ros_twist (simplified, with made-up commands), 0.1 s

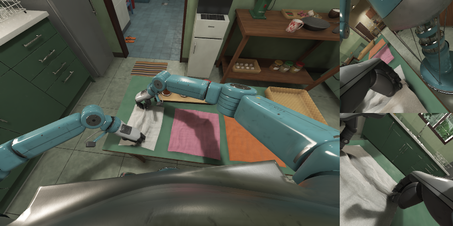R 501 94 812, 0 0 -100, 22 98 0, 0, tips 16 45 122, 21 59 124, 5 59 123. L 310 136 814, 0 0 -100, 22 98 0, 0, tips 16 -42 122, 20 -56 125, 4 -54 123. Base. Camera 135 -7 1348, 51 -5 -86, -10 -100 0

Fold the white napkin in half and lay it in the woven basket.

right_twist: {linear: {x: 0.000, y: 0.000, z: 0.042}, angular: {x: 0.00, y: 0.00, z: 0.00}}
right_gripper: {position: 0.000}
right_thumb: {thumb_x: 0.000, thumb_y: 0.000, thumb_z: 0.000}
right_index: {index_x: 0.000, index_y: 0.000, index_z: 0.000}
right_middle: {middle_x: 0.000, middle_y: 0.000, middle_z: 0.000}
left_twist: {linear: {x: -0.002, y: -0.004, z: 0.043}, angular: {x: 0.00, y: 0.00, z: 0.00}}
left_gripper: {position: 0.000}
left_thumb: {thumb_x: 0.000, thumb_y: -0.012, thumb_z: -0.002}
left_index: {index_x: 0.000, index_y: 0.000, index_z: 0.000}
left_middle: {middle_x: -0.005, middle_y: 0.014, middle_z: -0.002}
cmd_vel: {linear: {x: 0.000, y: 0.000}, angular: {z: 0.00}}
